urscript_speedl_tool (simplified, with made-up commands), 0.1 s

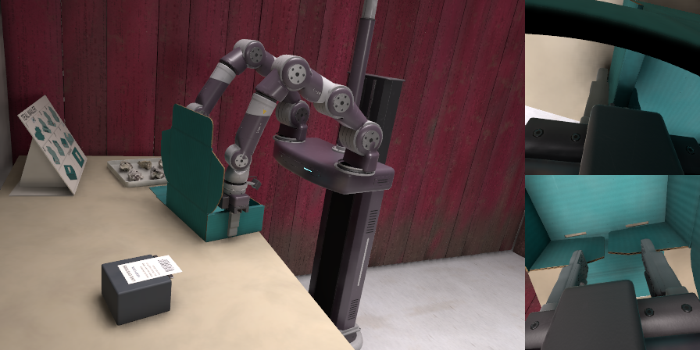R -191 461 1325, -1 100 -1, -80 -2 -60, 66. L -35 528 1094, -1 100 -1, -58 1 81, 13. Base. Camera 551, 3 30 95, 99 -11 0

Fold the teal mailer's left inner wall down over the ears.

right: speedl(in_tool([0.000, 0.000, 0.000, 0.00, 0.00, 0.00]), a=5)
right: rq_move(76)
left: speedl(in_tool([0.004, 0.001, -0.025, -0.02, 0.03, 0.00]), a=5)
left: rq_move(235)
set_base([0.000, 0.000, 0.00])
